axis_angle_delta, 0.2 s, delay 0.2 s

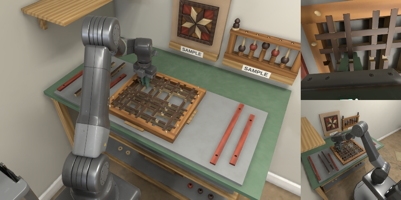R 629 145 861, 1 0 -100, 0 -100 0, 11. Base. Camera -165 -384 1661, 61 39 -69, 53 -85 -1

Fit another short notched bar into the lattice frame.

position: 0.1 0.0 0.0; rotation: -0.36 0.93 0.05 0.1; gripper: 2.2
base: 0.0 0.0 0.0
